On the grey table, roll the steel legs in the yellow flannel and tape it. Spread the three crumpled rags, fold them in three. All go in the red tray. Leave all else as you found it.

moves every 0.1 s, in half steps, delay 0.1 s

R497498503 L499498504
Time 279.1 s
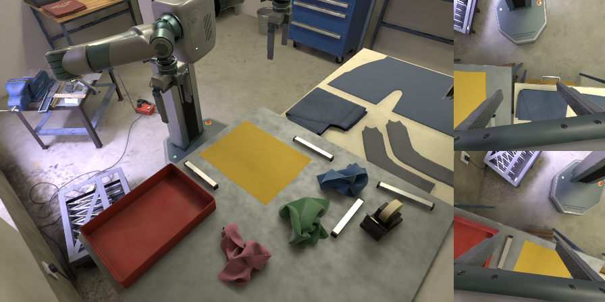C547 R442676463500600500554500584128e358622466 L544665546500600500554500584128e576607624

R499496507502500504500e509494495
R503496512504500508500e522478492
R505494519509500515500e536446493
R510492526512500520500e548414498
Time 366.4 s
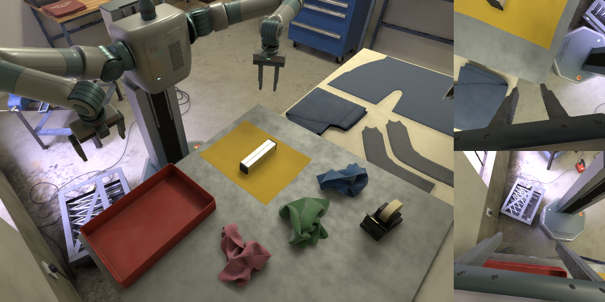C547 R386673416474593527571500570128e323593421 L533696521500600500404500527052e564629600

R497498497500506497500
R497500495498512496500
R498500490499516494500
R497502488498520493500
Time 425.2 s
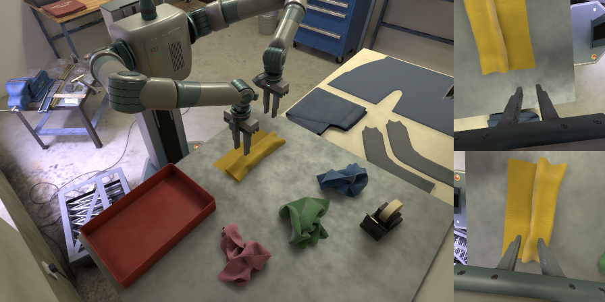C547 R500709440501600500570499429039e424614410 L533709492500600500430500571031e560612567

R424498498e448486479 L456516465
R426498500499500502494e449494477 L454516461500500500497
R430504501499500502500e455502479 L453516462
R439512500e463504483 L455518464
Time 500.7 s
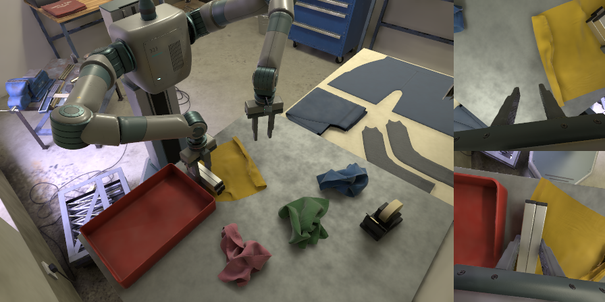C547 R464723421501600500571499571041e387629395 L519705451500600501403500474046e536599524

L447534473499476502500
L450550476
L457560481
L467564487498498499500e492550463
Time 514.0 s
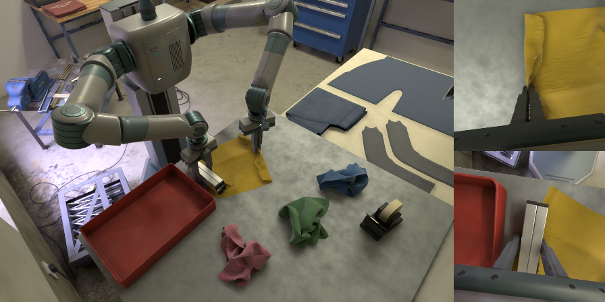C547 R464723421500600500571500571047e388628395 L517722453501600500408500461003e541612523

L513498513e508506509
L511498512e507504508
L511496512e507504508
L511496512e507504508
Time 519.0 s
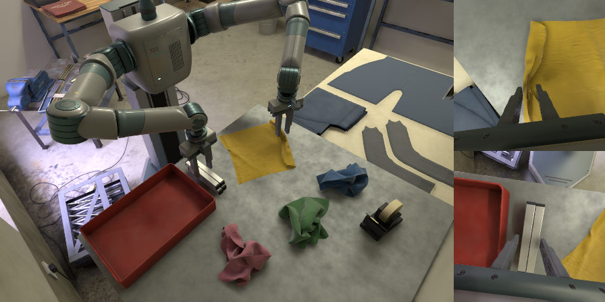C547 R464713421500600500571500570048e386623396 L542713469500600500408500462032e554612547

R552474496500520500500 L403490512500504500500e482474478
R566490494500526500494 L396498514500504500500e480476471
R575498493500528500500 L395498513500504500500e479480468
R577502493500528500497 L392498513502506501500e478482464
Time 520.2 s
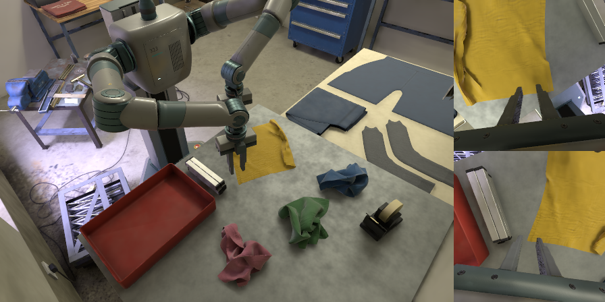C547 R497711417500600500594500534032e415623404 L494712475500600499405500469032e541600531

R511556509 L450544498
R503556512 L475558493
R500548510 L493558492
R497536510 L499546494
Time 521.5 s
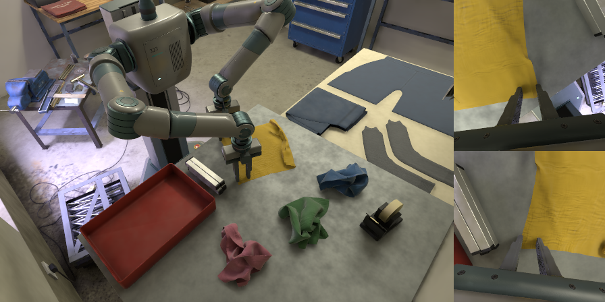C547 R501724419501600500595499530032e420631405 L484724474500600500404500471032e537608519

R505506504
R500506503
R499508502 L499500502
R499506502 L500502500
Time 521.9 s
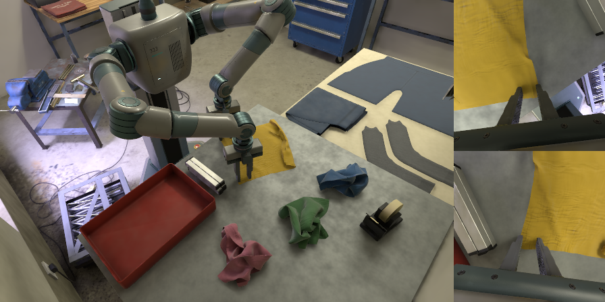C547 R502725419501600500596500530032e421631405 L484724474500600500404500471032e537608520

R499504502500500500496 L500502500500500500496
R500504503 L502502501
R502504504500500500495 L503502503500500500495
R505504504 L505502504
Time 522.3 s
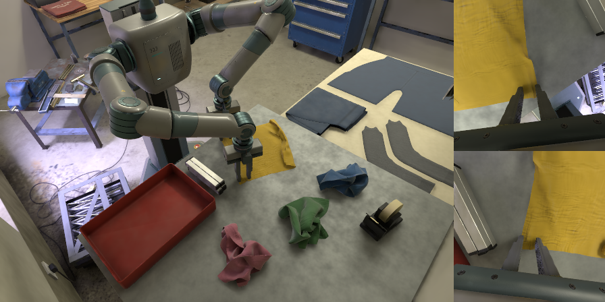C547 R502725419500600500596500530023e421632405 L484725474500600500404500471023e537609519

R505504504500500500496 L506502505500500500496
R505504504 L507502503
R505504504500500500496 L507502503500500500496
R505504504
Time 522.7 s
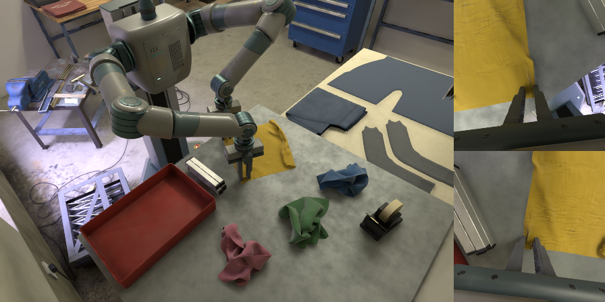C547 R503725419500600500596500530016e422632406 L485725474500600500404500471015e538609520

R505504504500500500496 L506502505500500500496
R505504504 L506504505
R505504504500500500497 L506504505498500499497
R505504504 L506502505
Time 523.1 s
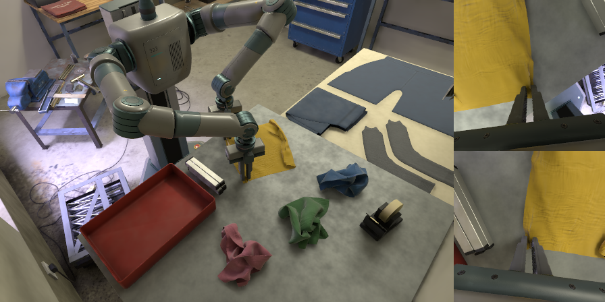C547 R504725419500600500596500529008e423632406 L486725475500600500404500471008e538609521

R505504504500500500497 L507502503500500500497
R505504504 L507502503
R505504504 L507504503
R506504505
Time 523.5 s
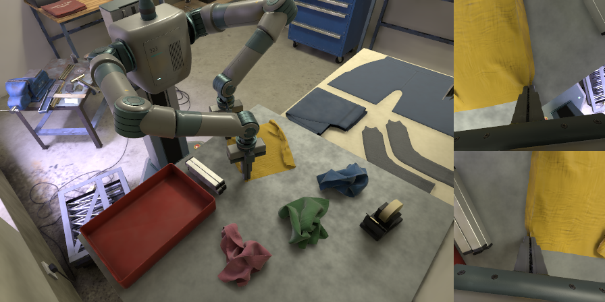C547 R505725420500600500596500529003e424632407 L487725475500600500404500471002e539609522

L506504505
L505502504
hold
hold
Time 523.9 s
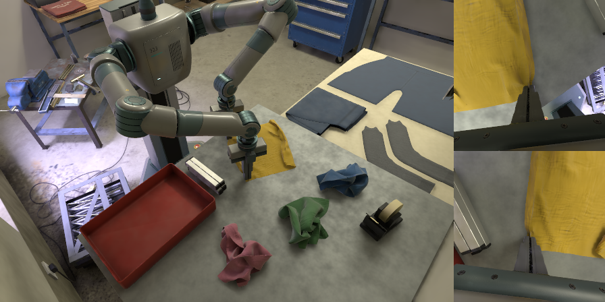C547 R505725420500600500596500529003e425632407 L488725475500600500404500471002e540609522

R500504503 L500504503
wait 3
R504492501501500498500 L507492503500498497500
R508478499503500497500 L516478503501498496500
R515456497502502494500 L527456501501502493500
R520438498502506491500 L534436502502506491500
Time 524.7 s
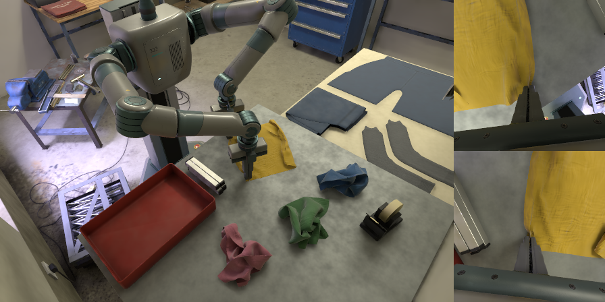C547 R506724420501600500596499529003e425632407 L489724475501600500404501471002e540608523

R521426499503508490500 L542426503503508490500
R521426496503510487500 L546424501504510485500
R523424490504514483500 L548426498504514483500
R523426488505516481500 L549426496506516479500e479446514
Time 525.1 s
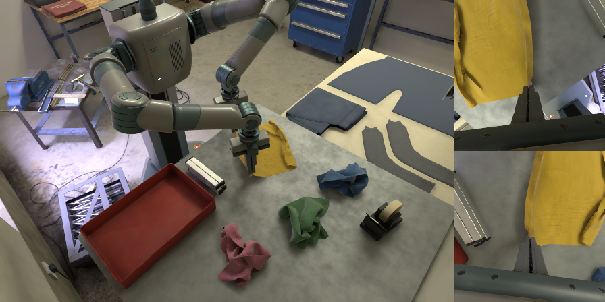C547 R510712419507600502597493525003e422626406 L496712475507600501403508475002e539599529

R521424486505516478500 L551424494505516478500
R520422488505516478500 L552424496506516477500
R518422487504516475500e465472490 L552426496503516477500
R520424488504518475500 L552426496503516477500
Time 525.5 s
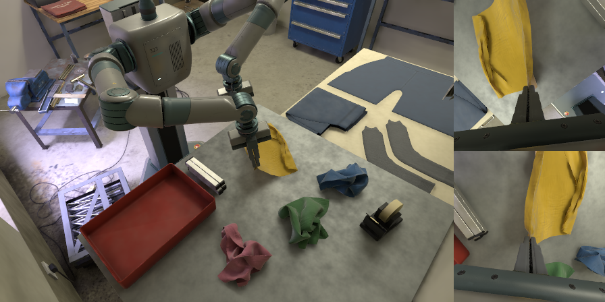C547 R513701417518598503597482516003e417623405 L504701474518598503403518484002e536592531

R520424488502518476500 L553426494503516477500
R520424488502518476500 L553426494502516476500
R522422489502516476500 L553426494502516476500
R520422488502516476500 L553426494502516476500e478460518
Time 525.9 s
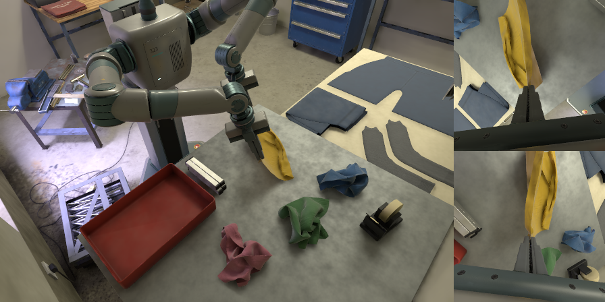C547 R517689414532595502595468506003e411618403 L513689473531595502405531493002e533584534

R519420489502516476500 L553424491502516476500e478460518
R513422487499518476500 L553426489500516477500e481464521
R507424488499522476500 L552426486499520476500e487470523
R501426486498526478500 L553426481498526478500e493474528
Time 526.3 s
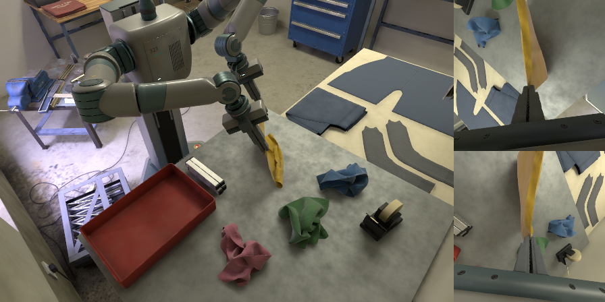C547 R520676412545590499589455497003e405614403 L522676471544590499410544502002e529577538

R495428483498528480500 L553428479498528478500e496478530
R494428482498530480500 L553428476496530479500e499480533
R491430482495530481500 L551428474496530479500
R491430485495530481500 L551428472495530481500
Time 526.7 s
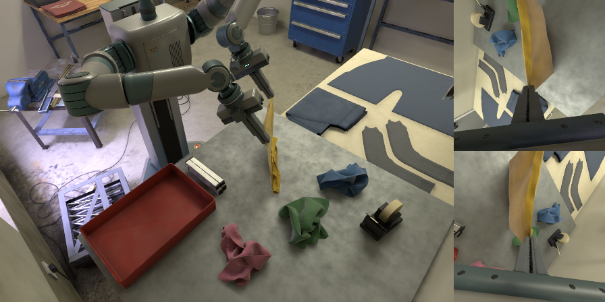C547 R520664409554583490582445484003e399608403 L531665467554584490417554515002e528573544

R492430488493528479500 L551428472493530479500
R492430488493530479500 L551428469493530479500
R493428487492530481500e486462514 L551430469491530480500
R492430488491530482500e493460518 L549430468491530480500
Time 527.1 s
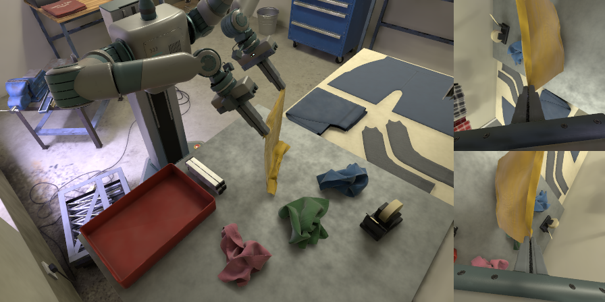C547 R519652406561576477571435473003e394602404 L539653462560577478428564526002e529570551

R492428491491530482500e498460519 L548430466489530481500
R492430494491530482500e502464520 L549430465491530482500
R492434494491530485500e509464520 L548434462490530484500
R492440494492530488500e517464524 L548438459491532485500
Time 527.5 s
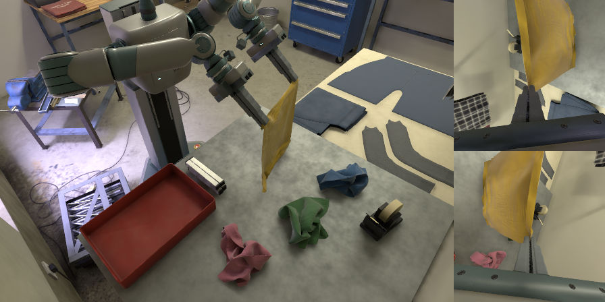C547 R517641404563568463559427465003e393595407 L547641456562569463440572534002e532570558

R492448494492530491500 L544446458493530489500
R493458497495528493500 L540456460493528492500
R493468497495524496500 L532466467495524496500e519518515
R494476498497518497500 L523474475495518496500
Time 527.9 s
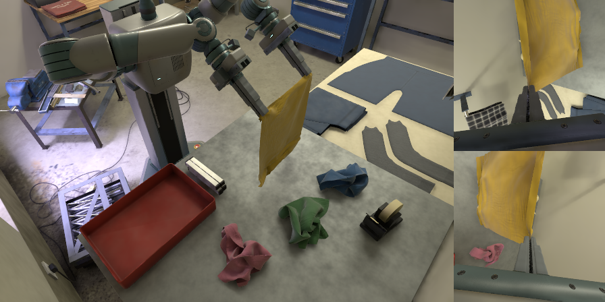C547 R516632403559563449548422459003e395589411 L555632448559563450452577541002e536572563

L511484486
hold
L498496499498502499500
hold
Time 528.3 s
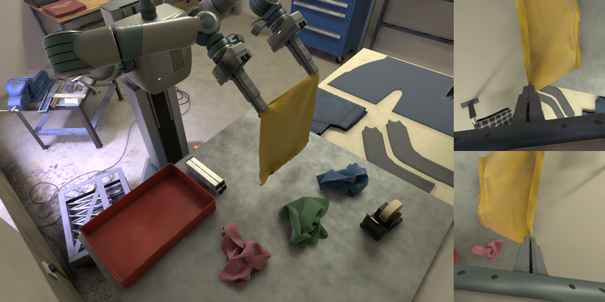C547 R516629402556562444544421457003e397587413 L558629445556562444456579543002e537573565

hold
hold
hold
hold
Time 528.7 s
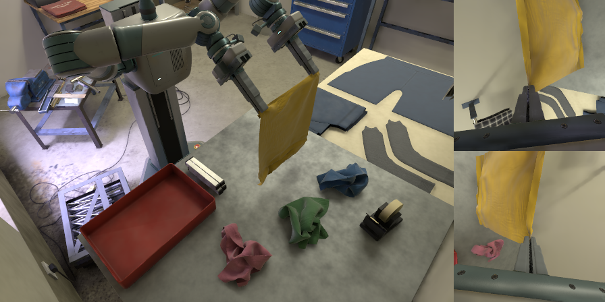C547 R516629402556561444544421457003e397587413 L558629445556561444456579543002e538574565

hold
hold
hold
hold
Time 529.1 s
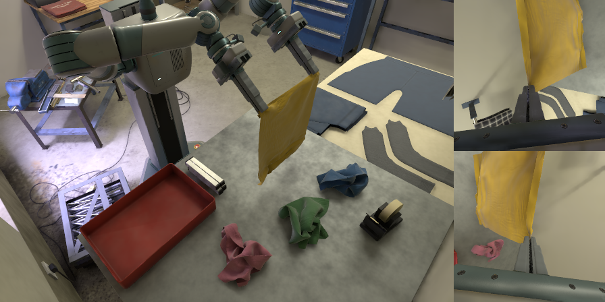C547 R516629402556561444544421457003e397587413 L558629445556561444456579543002e538574565

hold
hold
hold
hold
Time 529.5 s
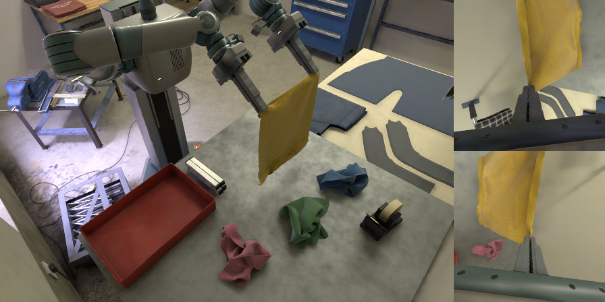C547 R516629402556561444544421457003e397587413 L558629445556561444456579543002e538574565

hold
hold
hold
hold
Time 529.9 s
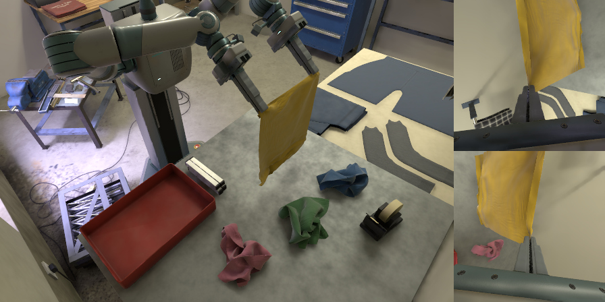C547 R516629402556561444544421457003e397587413 L558629445556561444456579543002e538574565

hold
hold
hold
hold
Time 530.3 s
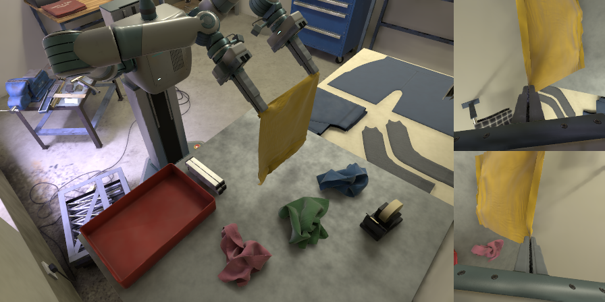C547 R516629402556561444544421457003e397587413 L558629445556561444456579543002e538574565

hold
hold
hold
hold
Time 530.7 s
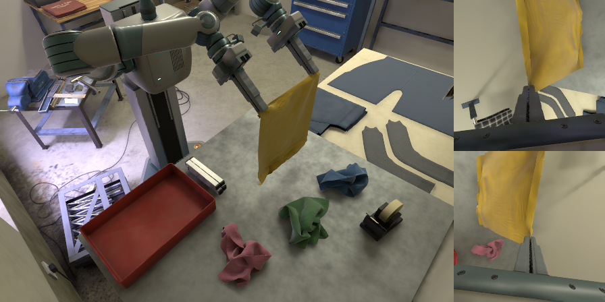C547 R516629402556561444544421457003e397587413 L558629445556561444456579543002e538574565

hold
hold
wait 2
R505498494 L505498494503500500500
R514500486 L513500484
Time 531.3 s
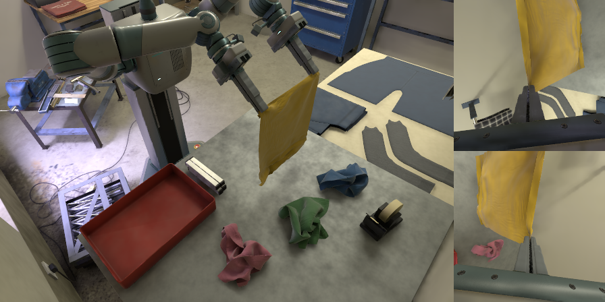C547 R516629402556561444544421457003e397587413 L558629445556561444456579543002e538574565

R527502473501502498500 L525502472
R534504464 L534504464
R541506459 L540508460
R540510460 L540512460
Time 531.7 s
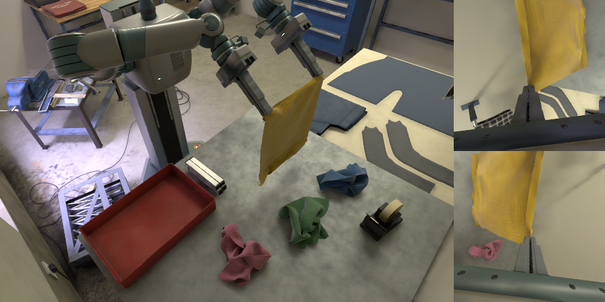C547 R519630398555562444543421456003e400588413 L562630441556562445456578544002e538575561

R535520466 L534520464
R528530471e528522497 L528530471
R517542483500500500500 L519542482500502500500
R508548493502500501500 L508548493502502501500e511522480
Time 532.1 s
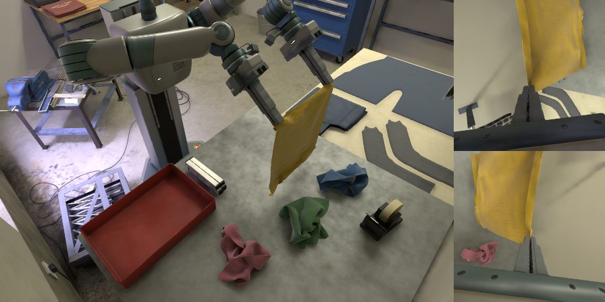C547 R526633392555562444543421456003e405592412 L568633434556562445456578544002e539579556

R495554506503500505500 L495554506503502503500
R485554516503500505500 L485554516505500504500
R476552524503500505500 L476552524503500505500
R469552529505500504500 L469550529503500505500
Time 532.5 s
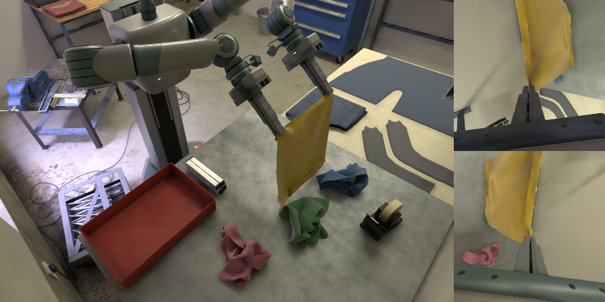C547 R526642391554564445545423455003e406595411 L569642434554564445456577546002e541582554

R468548531505500504500 L467548532503500505500
R467548532506500505500 L467548532506500505500
R467546532 L467548532506500505500
R465548534506500505500 L467548532506500505500e504506501
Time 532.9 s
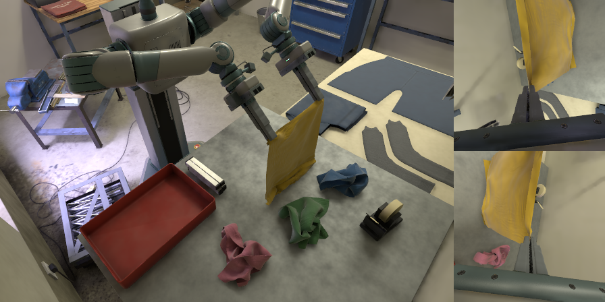C547 R522651396553566447546425453003e404597409 L564651438553566447453575547002e543584556

R465548534 L465548534505500504500
R465548534505500507500e495510493 L465546534505500504500
R465546534e498512493 L467546535503500505500
R465546534505500507500e498510493 L467548535505500507500
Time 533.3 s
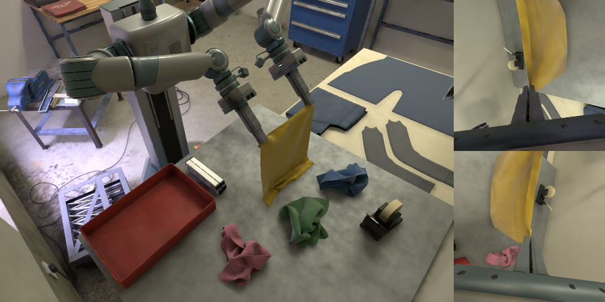C547 R516659401551569449548427451003e402600407 L558659444551569449452572549002e544584557

R465546534e498514493 L467548535
R465548534506500505500 L465546534506500505500
R465548534506500505500 L465546534
R465546534506500505500 L465544534506500505500
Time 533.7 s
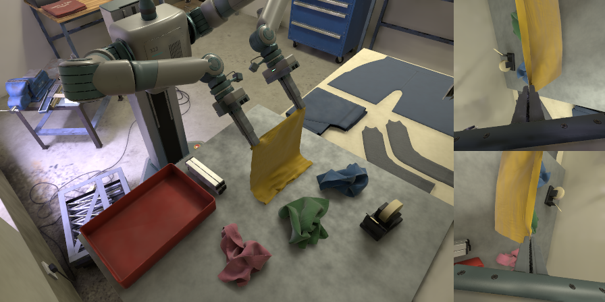C547 R511667407549571450550430449003e402601406 L553667449549572450450570551002e545586558

R467546532503500505500 L465548534
R467546532503500505500 L465548534505500507500e508514491
R465548534503500505500 L465548534
R465546534505500504500 L467546532503500505500
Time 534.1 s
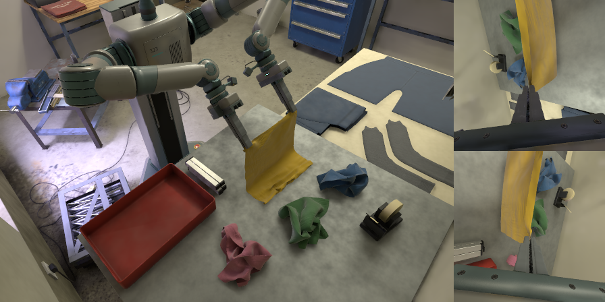C547 R505676413547574452552433447003e401604405 L547676455547575453448566553002e547589557

R465548534506500505500 L465548534506500505500
R467546535 L465546534506500505500
R467546532505500507500e508518496 L465546534506500505500
R465546534e508516496 L465546534505500504500
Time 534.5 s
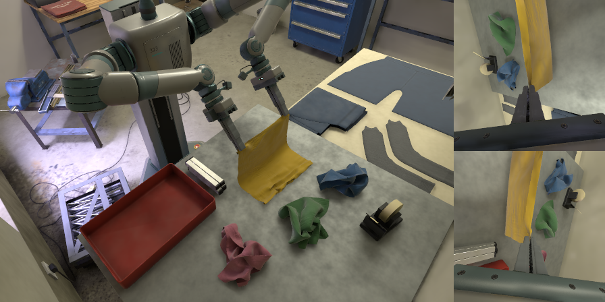C547 R500683418545577454554436445003e401607403 L542683460545577455446564555002e548591556

R465546534505500507500e508518496 L467546535505500504500
R465548534e509524495 L465548534505500504500
R467546532505500504500e508522496 L465548534503500505500
R465546534505500504500e509526495 L467546532503500505500e516538490
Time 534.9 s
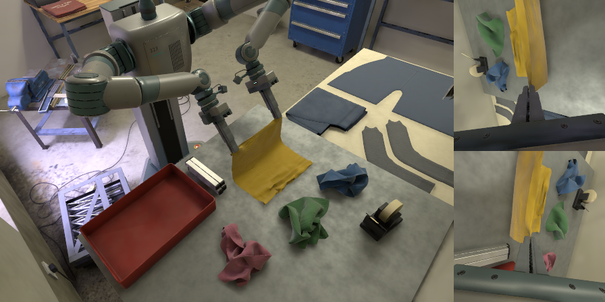C547 R495691423543579456556439444003e403610403 L537691466543579457445561557002e550594555

R465546534506500505500e509526495 L465546534503500505500e522550495
R466548536505500507500 L465544534506500505500e520552491
R465546534505500507500 L464546535506500505500e516544487
R463546537507500508500 L464546535508500506500e510534485
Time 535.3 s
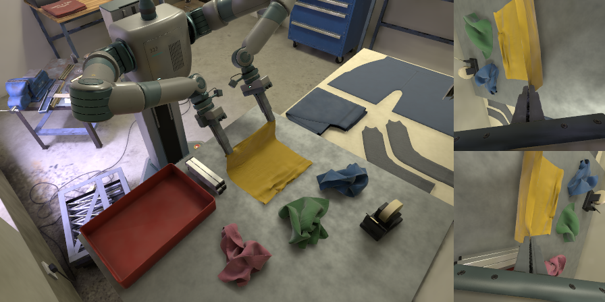C547 R489699428541581459557442442003e404614402 L532699471541581458443558558002e552601554

R461542536509500508500 L463544537508500509500e506526487
R462542538511500509500 L462542538510500510500
R462542538510500510500 L459540539510500510500
R460542540510500510500 L459542539510500510500
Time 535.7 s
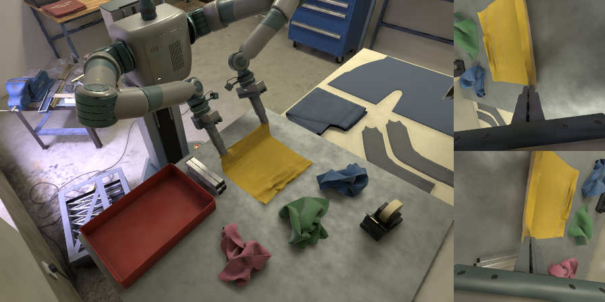C547 R483708435537585463560448439003e406619401 L525708477537585463440552561002e554607551

R460542540508500509500 L460542540510500510500
R459542539510500510500 L460542540510500510500e503528484
R459540539510500510500 L460540540510500510500e503524487
R460536540511500512500 L457538540510500510500e503522487
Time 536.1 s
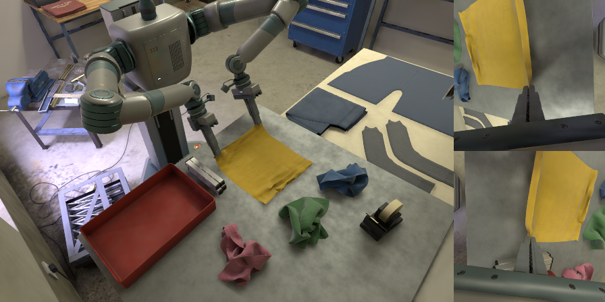C547 R477714441533588467562453437003e407622401 L520714483532589467438546563002e555610550

R460532540511500512500 L459532539511500512500e502520488
R463526537511500512500 L463526537511500512500e502516494
R468518531510500510500 L469518529510500510500e501510496
R476514524507500508500 L476512524508500506500
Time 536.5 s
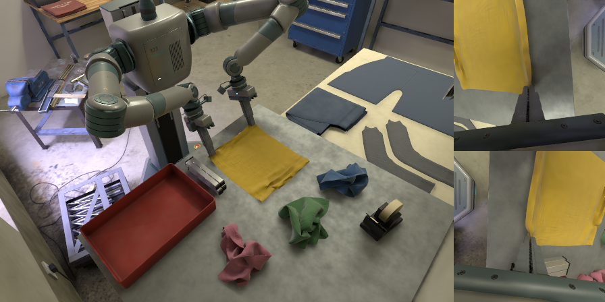C547 R471720447527592473565461434003e409626401 L513720489527592473435538566002e555613548

L486506514505500504500
hold
R496500502502500501500 L497500503
hold
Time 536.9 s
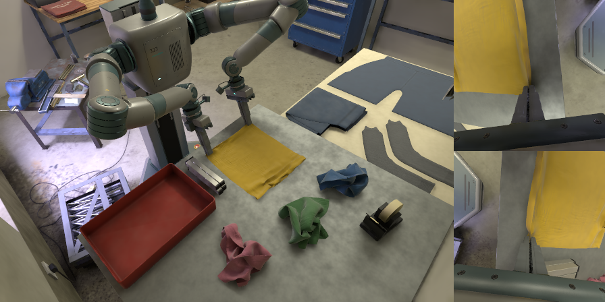C547 R468722450524594475566466433003e409627401 L510722492524594476434534567002e555614547

hold
R499498502
hold
hold
R499496502495500496500 L499498502497500497500
